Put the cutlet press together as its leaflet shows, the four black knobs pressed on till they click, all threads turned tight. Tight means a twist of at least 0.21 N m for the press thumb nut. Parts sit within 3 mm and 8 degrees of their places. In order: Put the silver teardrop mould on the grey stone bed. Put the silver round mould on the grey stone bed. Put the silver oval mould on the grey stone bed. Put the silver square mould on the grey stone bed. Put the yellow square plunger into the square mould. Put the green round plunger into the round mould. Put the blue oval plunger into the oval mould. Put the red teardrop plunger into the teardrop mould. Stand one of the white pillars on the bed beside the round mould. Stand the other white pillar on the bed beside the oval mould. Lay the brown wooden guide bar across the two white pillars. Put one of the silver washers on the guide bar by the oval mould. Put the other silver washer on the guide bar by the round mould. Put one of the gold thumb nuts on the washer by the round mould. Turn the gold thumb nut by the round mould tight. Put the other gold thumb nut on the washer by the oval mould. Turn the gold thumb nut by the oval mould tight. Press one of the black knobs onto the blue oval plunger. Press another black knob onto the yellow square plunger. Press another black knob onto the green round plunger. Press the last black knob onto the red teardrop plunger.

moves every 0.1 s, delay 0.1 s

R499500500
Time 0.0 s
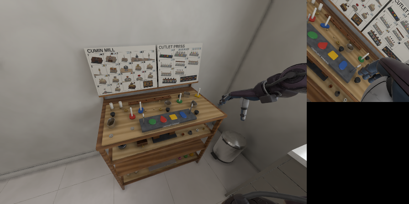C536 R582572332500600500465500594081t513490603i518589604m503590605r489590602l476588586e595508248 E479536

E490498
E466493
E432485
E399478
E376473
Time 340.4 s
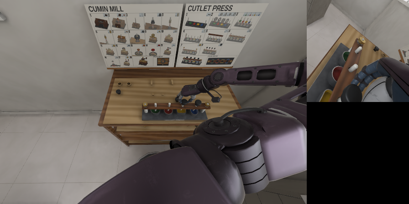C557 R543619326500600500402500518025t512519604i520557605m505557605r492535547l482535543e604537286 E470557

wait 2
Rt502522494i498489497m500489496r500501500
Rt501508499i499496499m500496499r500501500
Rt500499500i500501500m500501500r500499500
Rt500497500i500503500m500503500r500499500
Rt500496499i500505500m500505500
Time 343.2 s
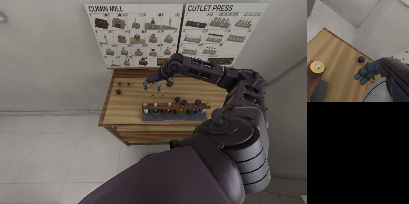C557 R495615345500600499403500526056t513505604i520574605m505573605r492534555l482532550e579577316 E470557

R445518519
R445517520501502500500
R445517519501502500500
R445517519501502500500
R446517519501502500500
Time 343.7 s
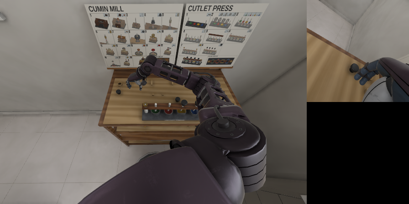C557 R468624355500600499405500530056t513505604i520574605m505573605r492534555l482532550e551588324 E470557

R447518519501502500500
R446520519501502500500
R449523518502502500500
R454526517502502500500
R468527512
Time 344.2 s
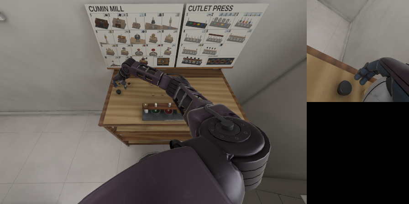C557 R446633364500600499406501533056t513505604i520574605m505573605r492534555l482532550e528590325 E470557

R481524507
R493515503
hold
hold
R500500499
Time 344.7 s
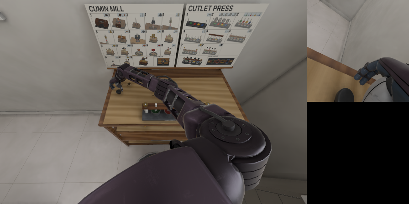C557 R439641367500600500406500534056t513505604i520574605m505573605r492534555l482532550e515591323 E470557

hold
hold
hold
R500498498
R500498498500501500500
hold
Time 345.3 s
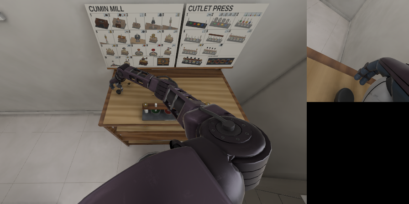C557 R439640367500600500406500534056t513505604i520574605m505573605r492534555l482532550e516591323 E470557

R500500499
hold
hold
R500504498t500506500i500495500m500495500
R500510498
R500513497500499500500t500506500i500495500m500495500
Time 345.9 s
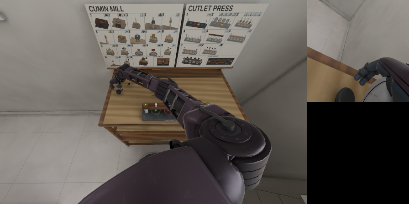C557 R439642367500600500406500535049t513509604i520570605m505570605r492534555l482532550e515591322 E470557

R500512497t499505500i500495500m500495500
R500508498t499504500i500495500m500495500
Rt500504500i500495500m500495500
Rt500504500i500495500m500495500
Rt500504500i500495500m500495500
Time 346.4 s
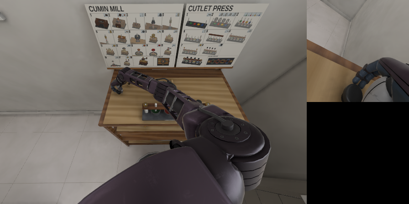C557 R439646366500600499406500534037t513514604i520564605m505564605r492534555l482532550e514593321 E470557

Ri500495500m500495500
Rt500504500i500495500m500495500
Ri500495500m500495500
Rt500499500i500499500m500499500
Rt501511498i499495499m500495498r500500499l500500499
Rt502522494i498490497m500491496r500500498l500500498
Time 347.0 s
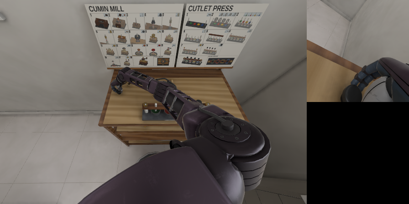C557 R439646366500600500406500534028t513517604i520558605m505558605r492534555l482532550e514593321 E470557

Rt503530489i498486495m499487494
R501494498t503528490r500500497l501500498
R502484497t503529489i498485495m499485494l501500498
R509474493500498500500t503528490r500500498
R518469487500495500500r500500498l500500498
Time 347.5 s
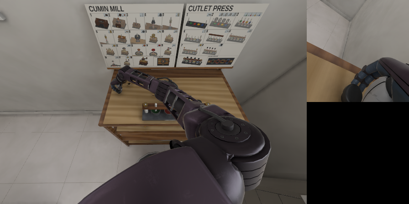C557 R441641366500600500406500533025t513520604i520558605m504557605r492534552l483533547e518592323 E470557

R530470480500493500500r500500498l500500498e545496509
R538472475500491500500
R544475472500490500500t502528490m500486495r500500498l500501498
R546477470499489500500
R548478469499489500500
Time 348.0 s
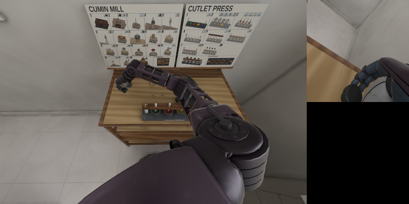C557 R456629356499600501402499521025t513520604i520558605m504557605r492533549l482533544e537591325 E470557

R549478468499488499500m500486494r499501499l500501499
R548479469499488499500
R548478468499488499500
R548479468499489500500
R548479469499489500500r500501499l500501499
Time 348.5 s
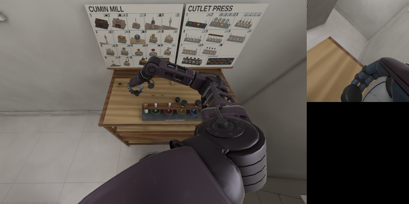C557 R480618341500600501400500502025t512520604i520558605m504557605r491534548l482534543e562585322 E470557

R549481469499488500500
R549485469499488499500
R541495473499490499500
R529506480499493499500
R516511489499496500500
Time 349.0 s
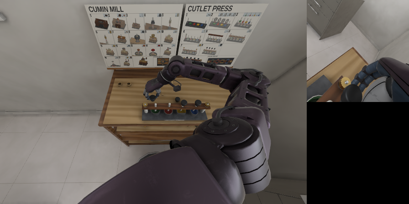C557 R503613327500600501401500484025t512520604i520558605m504557605r492535547l482535542e587570311 E470557

R506508495
hold
hold
hold
R498505500
R498511500
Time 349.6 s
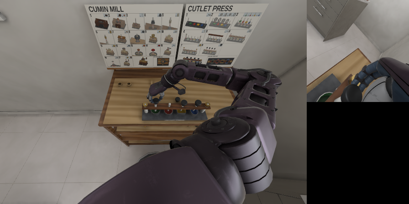C557 R505615326500600500402500483025t512520604i520558605m504557605r492535547l482535542e589569310 E470557

R498514499
R499514499
R499515499
R499514499
R500513499
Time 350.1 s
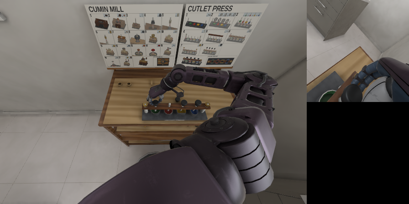C557 R504621326499600500402499483025t512519604i520557605m504556605r492535547l482535542e588572310 E470557

R500511500499499499500
R499504501
R499497501
R499490500
R499485500
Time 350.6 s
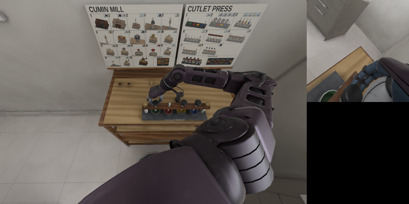C557 R504620326500600500402500482025t512519604i520557605m504556605r492535547l482535542e588571310 E470557

R499487499
R499493499
hold
hold
hold
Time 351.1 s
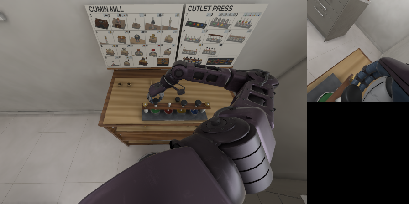C557 R504616326500600500402500482025t512519604i520557605m504556605r492535547l482535542e588570310 E470557

R499504499
R499508499
R499510499
R499509499
hold
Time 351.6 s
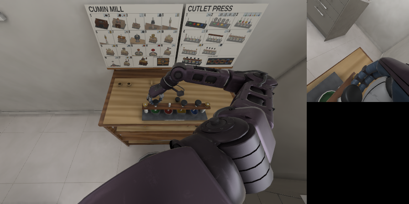C557 R504620326500600500402500482025t512519604i520557605m504556605r492535547l482535542e588571310 E470557

R499502499
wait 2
Rt502515496i499492498m500493497
Rt500499500i500499500m500499500
Rt500498500i500502500m500502500
Rt500496500i500504500m500504500
Rt500491500i500511500m500511500r500500501l500499501
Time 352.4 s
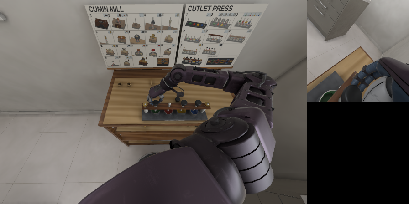C557 R504620326500600500402500482029t512516604i520558605m504558605r492535547l482535542e588572310 E470557

Rt500486500i500517500m500517500r500498503l500498504
Rt500490500i500512500m501513500r500499505l500499503
Rl501498503
Rr500500502l501499504
Rr500500502
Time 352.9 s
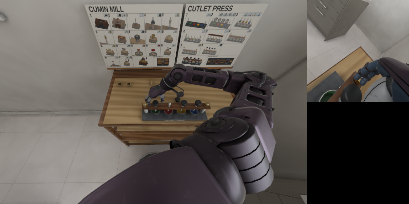C557 R504620326500600500402500482056t512505604i520574605m505573605r492534551l482534546e588572310 E470557

hold
Rt501501500r500500502
R500495500r500500502l500500501
R502486501
R511481506
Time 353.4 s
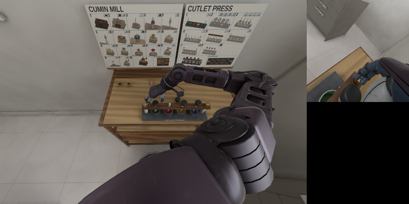C557 R505618326500600500402500482056t513505604i520574605m505574605r492534555l482532550e589571309 E470557

R524482514r500500501
R535492522
R541503525
R543515526
R543521525
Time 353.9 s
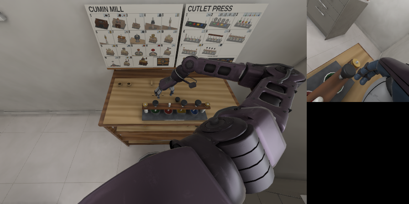C557 R519615335500600500402499482056t513505604i520574605m505574605r492534555l482532550e594561306 E470557

R541526525
R539529524
R535533521
R529537517
R520538511
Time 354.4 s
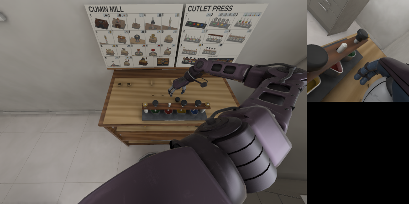C557 R540631347499600499402499482056t513505604i520574605m505574605r492534555l482532550e595562304 E470557

R511532506
R504521502
R500510500
hold
R499500499
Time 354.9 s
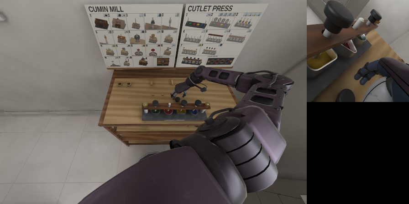C557 R543641349500600500402500482056t513505604i520574605m505574605r492534555l482532550e594568304 E470557

hold
Rt500506500i500494500m500495500
R499504500
R499509500t500506500i500494500m500495500
R499513500t500505500i500495500m500495500
R499512500t500504500i500495500m500495500e496504504
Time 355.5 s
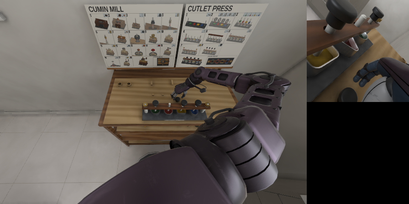C557 R543643349500600500402500482045t513511604i520568605m505569605r492534555l482532550e593569305 E470557

R499508500t500504500i500495500m500495500e498503501
Rt500504500i500495500m500495500e499501501
Rt500504500i500495500m500495500
Rt500504500i500496500m500495500
Rt500504500i500496500m500495500
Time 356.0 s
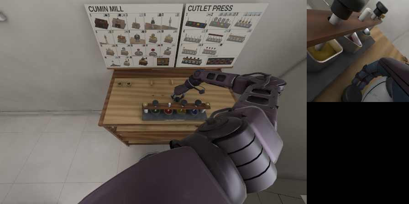C557 R543646349500600500402500482030t513517604i520560605m505560605r492534555l482532550e592570305 E470557

Rt500504500i500496500m500495500
Rt500499500i499500500m501500500
Rt500511498i499496499m500496498r500500499l500500499
Rt501522493i498491497m500491496r500500497l500500498
Rt503530490i498486496m499487495l501500498
Rt503527490m499487495l501501498
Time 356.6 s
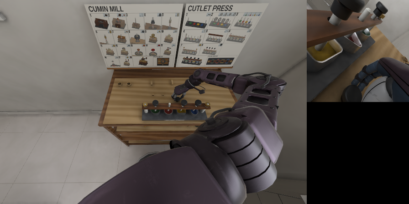C557 R543646350500600500402500482025t513520604i520558605m505558605r492534554l482533549e592570305 E470557

R498494499t503527490i498485496m499485495r500500498l501501498
R497484498r500500498
R495473494m500485494r500500498l500500498
R490465487r500500498l500500498
R485460481
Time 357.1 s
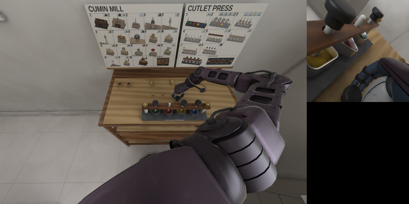C557 R542639348500600500402500482025t513521604i519558605m505558605r492534551l483533546e595564304 E470557

R480458476500500500500t502527490i499485495r500500498l500500498
R478458473
R476457471
R475459469r500501499l500501499
R473465467
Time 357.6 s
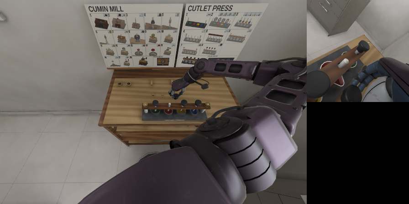C557 R532618336500600500402501482024t513521604i520557605m505558605r492534549l482533544e599550300 E470557

R476480471
R483501480
R491512490r499501499l500501500
R496510496
hold
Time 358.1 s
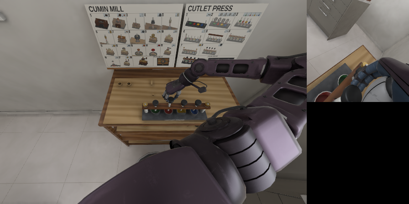C557 R524614326500600500402500482024t513521604i520557605m505558605r492535548l482535543e599549299 E470557

hold
hold
hold
hold
R499500501
hold
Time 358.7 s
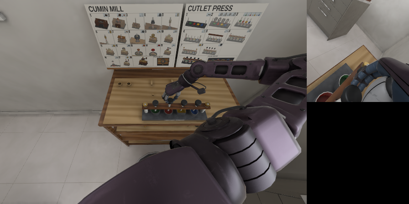C557 R524615326500600500402500482024t513521604i520557605m505558605r491535547l482535543e599549300 E470557

R498500500
hold
hold
hold
R500505500
R500510500
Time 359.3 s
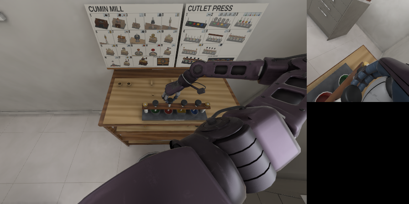C557 R524615326500600500402500482024t513521604i520557605m505558605r491535547l482535543e599549300 E470557

R499514500
R499514499
R499515499
R499514499
R499513499
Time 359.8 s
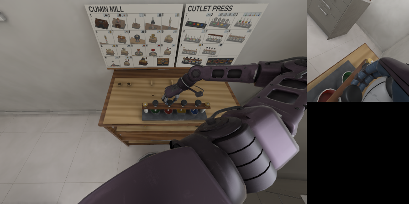C557 R524620327500600500402500482025t512519604i520556605m505556604r491535547l482535543e598552301 E470557

R500510500
R500504501
R500496501
R499490500
R499485500
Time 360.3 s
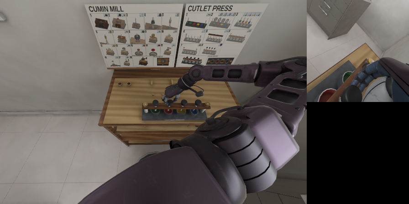C557 R524619326500600500402500482025t512519604i520556605m505557605r491535547l482535543e598551300 E470557

R498487499
hold
hold
hold
R499503500
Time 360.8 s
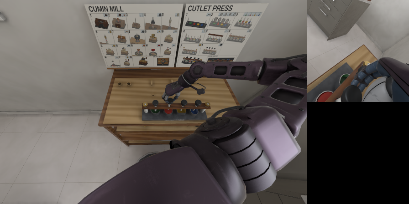C557 R524616326500600500402500482025t512519604i520556605m505557605r491535547l482535543e599550300 E470557

R499507500
R499510499
R499510499
hold
hold
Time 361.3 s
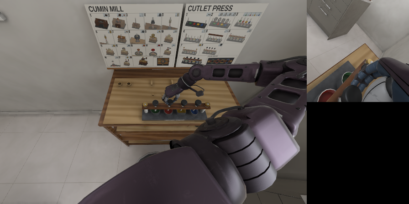C557 R524619326500600500402500482025t512519604i520556605m505557605r491535547l482535543e598551300 E470557

hold
Rt502522493i498490497m500490496r500501500
R499500500t501508499i499497500m500496499r500501500
Rt500499500i500501500m500501500r500499500
Rt500497500i500503500m500503500r500499500
Rt500495500i500505500m500505500
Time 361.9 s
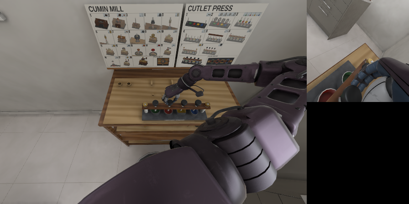C557 R524619326500600500402500482028t512518604i520558605m505558605r491535547l482535543e598551300 E470557

Rt500490500i500512500m500512500r500500501l500498502
Rt500492500m500509500r500499505l500499502
Rt500496500i500506500l500498504
hold
Rl500500501
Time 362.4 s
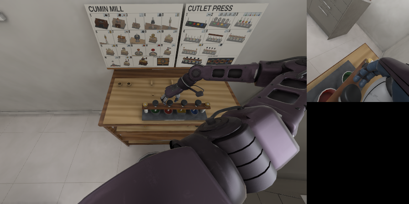C557 R524619326500600500402500482047t512509604i520569605m505569605r491534552l481533546e598552300 E470557

Rr500500502l501500501
Rl501500501
R499498499
R498491499r500500502l500500501
R499481499l500500501
R502470497l500500501
R508463493l500500501
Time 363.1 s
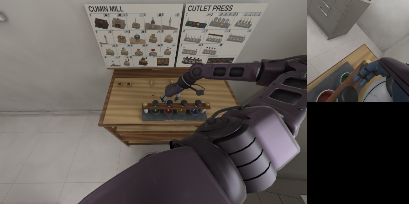C557 R524615326500600500402500482047t512510604i520569605m505569605r491534555l482533549e599548299 E470557

R519466484l500500501
R529474477
R535482472
R535488472
R529492477
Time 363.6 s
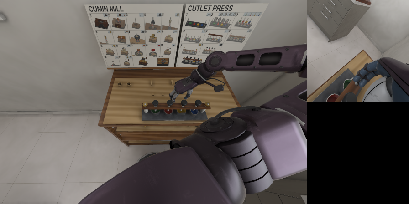C557 R535602318500600500402500482047t512510604i520569605m505569605r491534555l482533550e602530286 E470557

R521495484
R511498492
hold
hold
R498500500
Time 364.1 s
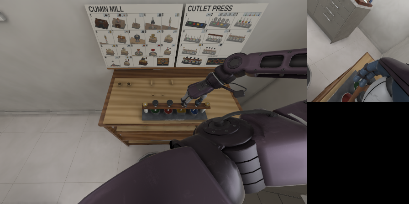C557 R544600311500600500402500482047t512510604i520569605m505569605r491534555l482533550e603524275 E470557

hold
hold
hold
hold
hold
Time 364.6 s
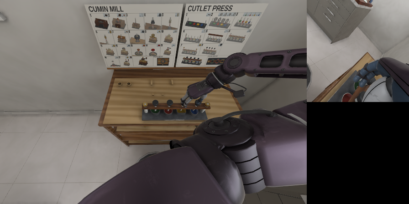C557 R544600311500600500402500482047t512510604i520569605m505569605r491534555l482533550e603524275 E470557

hold
hold
hold
hold
hold
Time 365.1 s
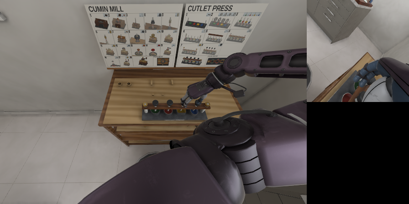C557 R544600311500600500402500482047t512510604i520569605m505569605r491534555l482533550e603524275 E470557

done
